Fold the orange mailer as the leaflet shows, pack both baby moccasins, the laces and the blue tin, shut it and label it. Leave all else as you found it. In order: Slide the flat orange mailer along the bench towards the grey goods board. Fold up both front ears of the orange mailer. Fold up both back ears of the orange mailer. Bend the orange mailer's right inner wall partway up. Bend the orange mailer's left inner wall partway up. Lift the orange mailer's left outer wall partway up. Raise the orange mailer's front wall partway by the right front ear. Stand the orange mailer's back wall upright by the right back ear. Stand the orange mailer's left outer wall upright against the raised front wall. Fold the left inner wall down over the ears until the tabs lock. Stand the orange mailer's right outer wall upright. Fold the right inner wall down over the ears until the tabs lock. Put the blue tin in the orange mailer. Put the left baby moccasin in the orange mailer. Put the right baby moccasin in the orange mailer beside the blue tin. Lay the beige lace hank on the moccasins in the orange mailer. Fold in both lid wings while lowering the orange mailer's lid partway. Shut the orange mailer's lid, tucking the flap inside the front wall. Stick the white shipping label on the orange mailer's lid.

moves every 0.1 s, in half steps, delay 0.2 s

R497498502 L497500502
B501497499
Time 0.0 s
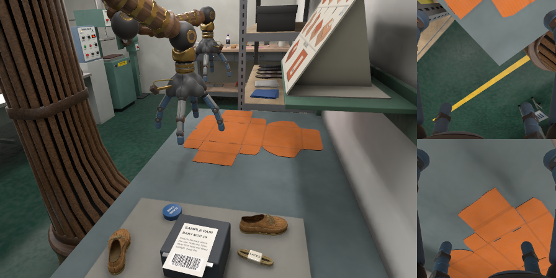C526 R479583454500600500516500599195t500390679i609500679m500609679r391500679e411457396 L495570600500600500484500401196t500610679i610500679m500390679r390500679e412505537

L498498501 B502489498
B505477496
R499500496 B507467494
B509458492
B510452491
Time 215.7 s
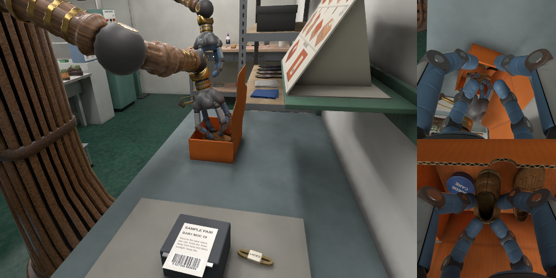C526 R504606484526595484584486552036t500468678i531503677m499523674r477501674e448514400 L498560554506595470557521579040t500530679i530500679m500470679r470500679e424458646

R499518496t500502499i497498499m500501500r501500500
R498510497t500499500i501500500m500500499r499500500
Ri501499500m500501499r498501500
Rt500498500i502499500m500502500r497500500
Rt500498500i502499500m500503501r497500501
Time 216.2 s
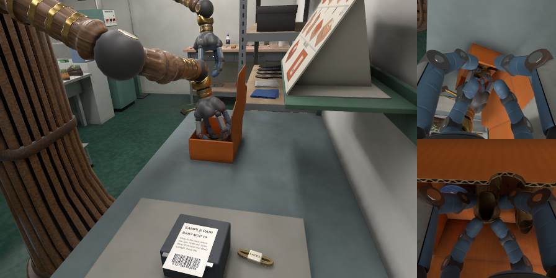C526 R504612483526595484584485552038t500467678i533504678m499524674r477501674e447517401 L498560554506595470557521579040t500530679i530500679m500470679r470500679e424458646

Rt500494500i506499500m500507502r491500502
Rt500490500i510498500m500514503r485500503
Rm500515504r485499504
Ri505498501m500512503r488499503
R499498498t500499501i502499501
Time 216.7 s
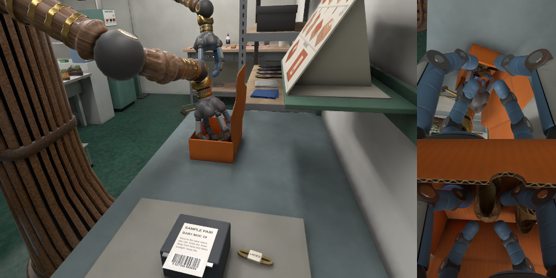C526 R504612483526595485584485552057t500458678i541502678m499534676r465501676e447517401 L498560555506595470557521579040t500530679i530500679m500470679r470500679e424458646

Rm501504501r496500501
hold
Ri500499500
hold
R494484499
R490458503
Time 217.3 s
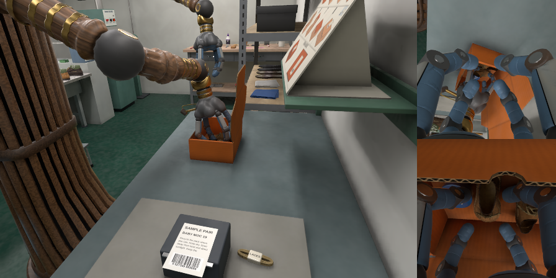C526 R505612483526595484584485552069t500456679i544500679m500544679r456500679e447517401 L498560554506595470557521579040t500530679i530500679m500470679r470500679e424458646

R486432505e512472493
R486414505e517462493
R482414489500498500500t500506500i495500500m500496500r505500500e511462477
R472428459500494503500e498466450
R465452429499490506500t500506500i495500500m500495500r505500500e482474424
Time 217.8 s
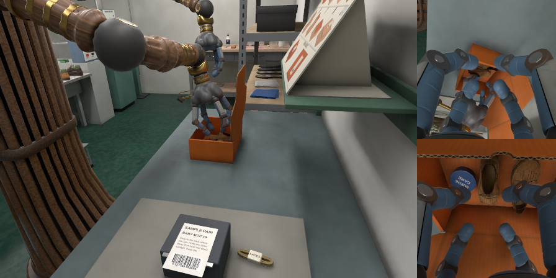C526 R502596484527595485584485553069t500456679i544500679m500544679r456500679e449511399 L498560554506595470557522579040t500530679i530500679m500470679r470500679e424458646

R461478410499486506500t500501500i499500500m500499500r501500500e467484410
R458496399501484504500t500504498i494500498m500495498r506500498e456486403
R457500398501484504500t500501500i498500500m500498500r502500500e449486403
R458500399499486506500e445484409
R460500398499486506500t500499501r499500501e442476411
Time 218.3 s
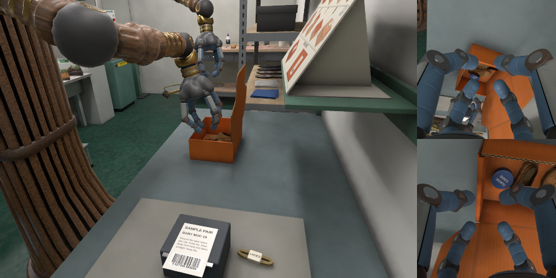C526 R492588463526596488577487562055t500463678i537500678m500538678r463500678e442505376 L498560554506595470557522579040t500530679i530500679m500470679r470500679e424458646

R464500397499482506500
R470498395499478506500
R482498394499476508500
R493498393499472508500e441450434
R504498398499468508500e449446443
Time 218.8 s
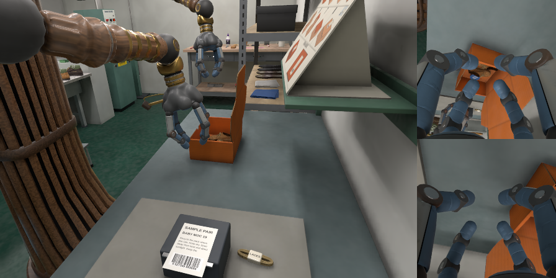C526 R483588435523597492565490575056t500463679i537500679m500538679r463500679e424498351 L498560554507595470557522579040t500530679i530500679m500470679r470500679e424459646

R512498405500466510500e458450456
R519498411500464510500e469454468
R524496415499464508500e479458478
R527498418499464508500e487464485
R526498421500464507500e490472490
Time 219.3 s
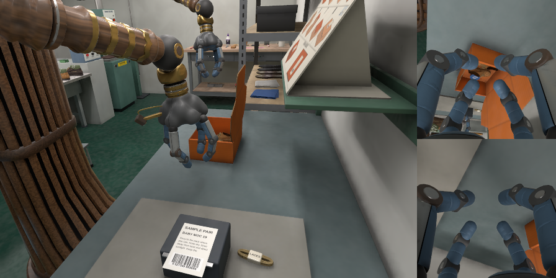C526 R486587409517599498538495592056t500463679i537500679m500538679r463500679e410484336 L498560554507595470557521579040t500530679i530500679m500470679r470500679e424459646

R526498421500464507500
R525498419499464508500
R525498419499466508500
R526496421499466508500
R526496421499464508500e516496508
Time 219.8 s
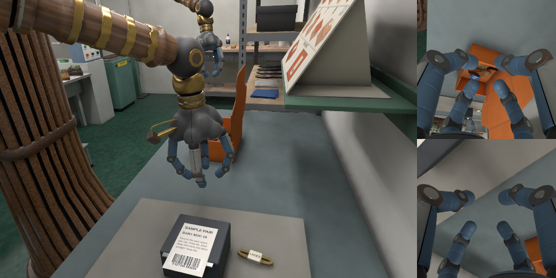C526 R493587387508600503505497600056t500463679i537500679m500538679r463500679e406477333 L498560554507595470557521579040t500530679i530500679m500470679r470500679e424458646

R526498421499464508500e521498512
R526498421499464508500e519506513
R529498421499464508500e529512519
R542502425499468506500e543518528
R561506431499472506500e556524543
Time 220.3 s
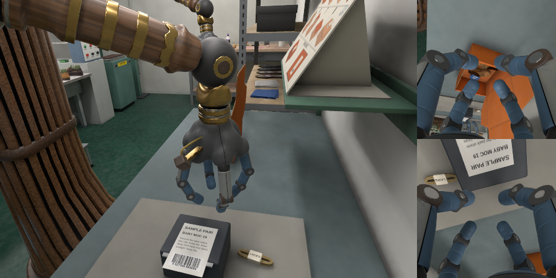C526 R501587364498600504472496596056t500463679i537500679m500538679r463500679e408476334 L498560554507595470557521579040t500530679i530500679m500470679r470500679e424458646

R577510446498480504500
R587514466e579552574
R576514482e572550574
R538510494
R507500500
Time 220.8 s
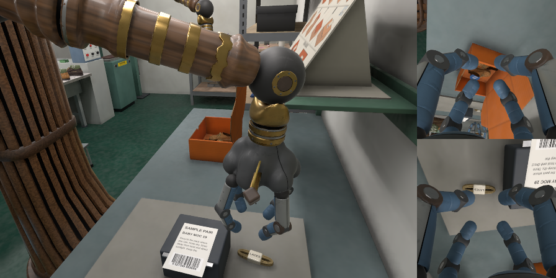C526 R520590349493600505455493589055t500463679i537500679m500538679r463500679e423484346 L498560554507595470557521580040t500530679i530500679m500470679r470500679e424458646

hold
hold
hold
hold
R501502504
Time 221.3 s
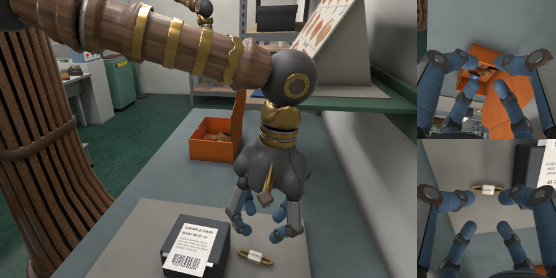C526 R523591348494600503455494589055t500463679i537500679m500538679r463500679e427487351 L497560554507595470557521579040t500530679i530500679m500470679r470500679e424458646

hold
R498498501
hold
hold
R497506500
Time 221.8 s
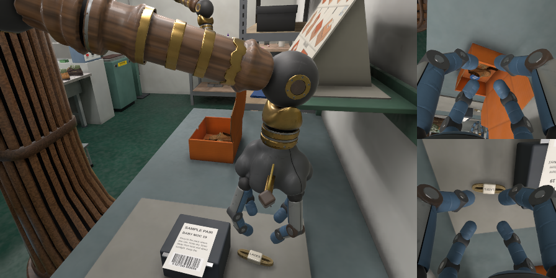C526 R523591349494600503455494589055t500463679i537500679m500538679r463500679e428487351 L498560554506595470557521579040t500530679i530500679m500470679r470500679e424458646

R496540501
R492578503
R492590506
R492580503e520548540
R493558500499502498500
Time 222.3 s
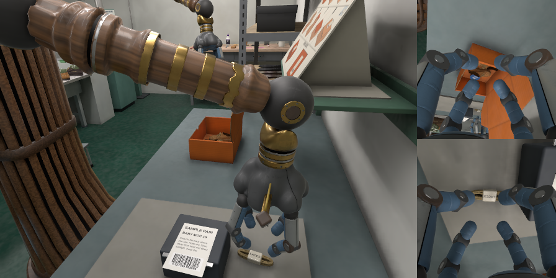C526 R523603349493600503455494589055t500463679i537500679m500538679r463500679e429493354 L498560554507595470557521579040t500530679i530500679m500470679r470500679e424458646

R494536502
R494516502
hold
Rt500499500
Rt500503500i497500500m500498500r503500500
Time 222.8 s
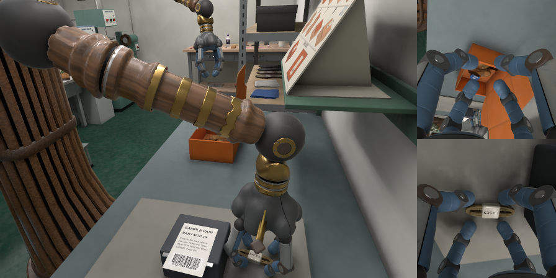C526 R522614350494600503456495590055t500463679i537500679m500538679r463500679e431501359 L498560554507595470557521579040t500530679i530500679m500470679r470500679e424458646

Rt500505500i495500500m500496500r505500500
Rt500505500i495500500m500495500r505500500
Rt500506500i495500500m500495500r505500500
Rt500506500i495500500m500495500r505500500
Rt500506500i495500500m500495500r505500500
Rt500506500i495500500m500495500r506500500
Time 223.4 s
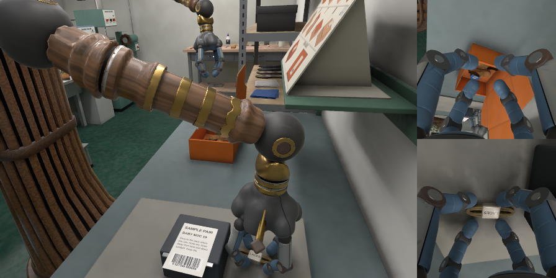C526 R522615350494600503456495590046t500468679i532500679m500533679r468500679e431501359 L498560554506595470557521579040t500530679i530500679m500470679r470500679e424458646

Rt500506500i495500500m500495500r506500500
Rt500506500i494500500m500495500r506500500
Rt500507499i494500500m500495500r506500500
Rt500507499i494500500m500495500r506500500
Rt500507499i494500499m500494499r507500499
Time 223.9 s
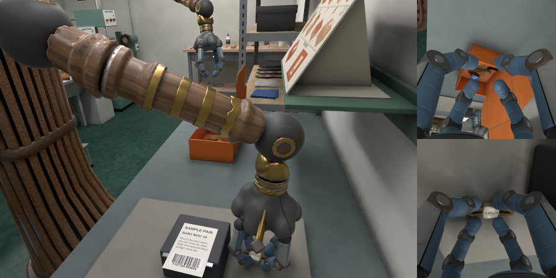C526 R522614350494600503456495590031t500476680i525500679m500526679r476500679e431501359 L498560554506595470557521579040t500530679i530500679m500470679r470500679e424458646

R497500500t500506499i493500499m500494499r507500499
Rt500506500i494500500m500494500r507500499
Rt500506500i494500500m500495500r507499499
R496500501t500506499i493500499m500494499r508499498
Rt500503498i492500498m500493499r509499498
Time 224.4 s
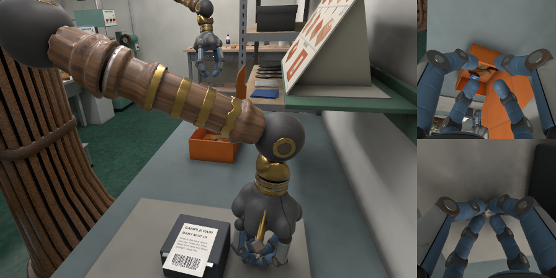C526 R522614350494600503456495590016t500484680i517500680m500520679r482501680e431501360 L498560554506595470557521579040t500530679i530500679m500470679r470500679e424458646

Ri492501498m500493499r509499498
Ri492501499m500493499r504498498
Rt500502499i495501499m500492498
Ri497501498m500492498
Rt500503498i492501496m501494497r509498496
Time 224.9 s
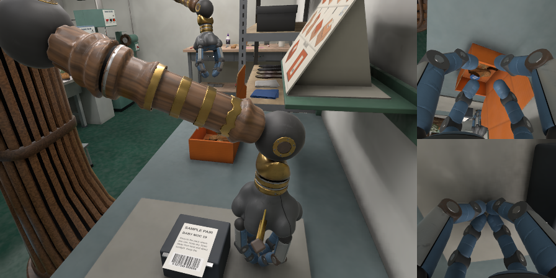C526 R522614350494600503456495590010t500486680i512499681m500515681r485502682e431501359 L498560554506595470557521579040t500530679i530500679m500470679r470500679e424458646

Rt500507497i487501494m501490494r514498494
Rt500507496i487501493r514498493
R497500500r512498494
R497490500i489502494m502491495
R499476498
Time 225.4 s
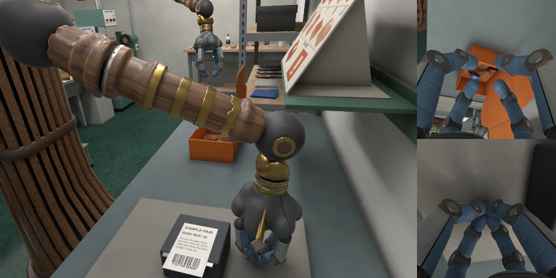C526 R522614350494600503456494590005t500487679i509498680m498512680r487502680e431501360 L498560554506595470557521579040t500530679i530500679m500470679r470500679e424458646

R500460497
R502446499
R502434499e505464489
R502432499e506460491
R499456498
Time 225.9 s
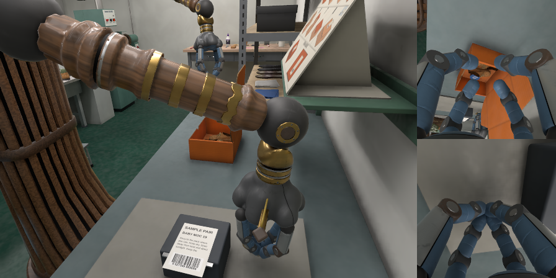C526 R522607349494600503456495590005t500487679i508499679m500511679r487502680e429497356 L498560554506595470557521579040t500530679i530500679m500470679r470500679e424458646

hold
R498498501
hold
hold
hold
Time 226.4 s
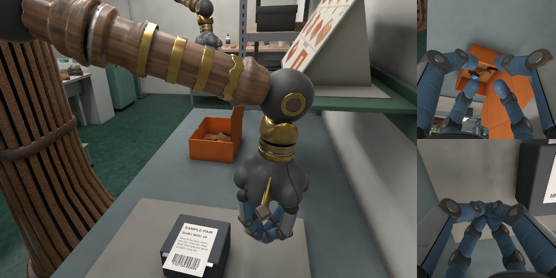C526 R523597349494600503456495590005t500487679i508499679m500511679r487502680e429491353 L498560554506595470557521579040t500530679i530500679m500470679r470500679e424458646

R494496499
R493496498
hold
hold
hold
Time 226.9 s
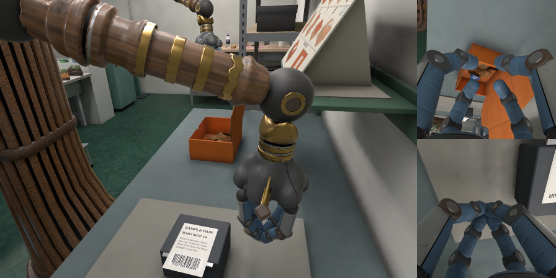C526 R523597349494600503456495590005t500487679i508499679m500511679r487502680e428491352 L498560554507595470557521579040t500530679i530500679m500470679r470500679e424458646

R475470506
R448444513
R422456522500504500500e435466439
R407484539501510502500e437480447
R419498562501520502500e452492466
R442498583503530500500e471498481
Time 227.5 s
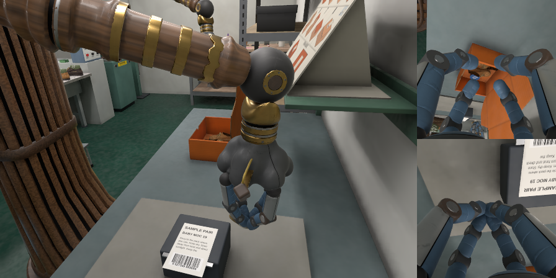C526 R513590352494600502457495590005t500487679i508499679m500511679r487502680e418484342 L498560554506595470557522579040t500530679i530500679m500470679r470500679e424458646

R459500592503536500500e491502494
R466500592501538502500e501504502
R467498591501538502500e506508505
R467498591503538500500e512512509
R466500589503536500500e512510509
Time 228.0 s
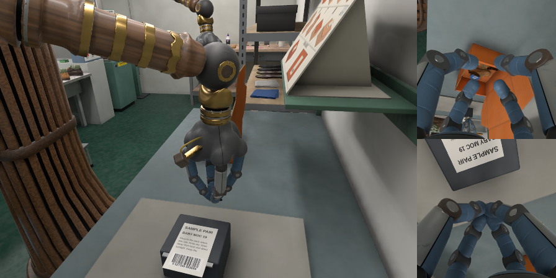C526 R498589373496600504484496599005t500487679i508499679m500511679r488502680e409482335 L498560554506595470557522579040t500530679i530500679m500470679r470500679e424459646

R466500589501536502500e517512513
R469500590501538502500e518514514
R470498591503538500500e519516516
R469498590502536499500
R470498591500536500500
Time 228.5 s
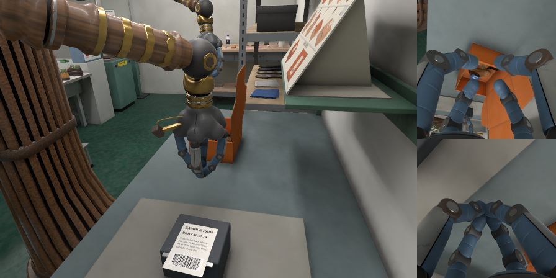C526 R490589398497600506520495598005t500487679i508499679m500511679r488502680e411484337 L498560554506595470557521579040t500530679i530500679m500470679r470500679e424458646

R475498598501536502500
R481500603501536502500e544524540
R494500606502532499500e554520550
R504498606502528499500
R515498605501522502500
